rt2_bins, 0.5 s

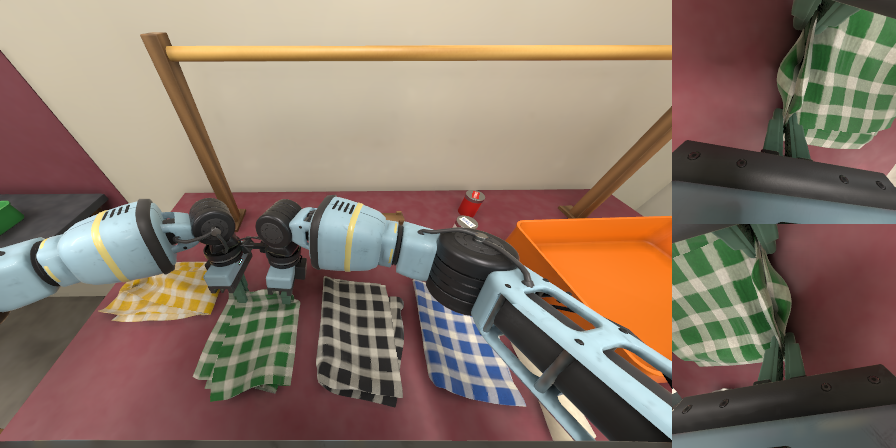R 450 116 818, -19 7 -98, 98 -1 -19, 5. L 453 219 818, -20 -5 -98, -98 3 20, 5. Base. Head 0 45. Camera 196 0 1310, 71 0 -70, 0 -100 0

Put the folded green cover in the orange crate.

0 125 128 153 127 120 128 246 125 128 153 127 120 128 255 128 128 128 128 128
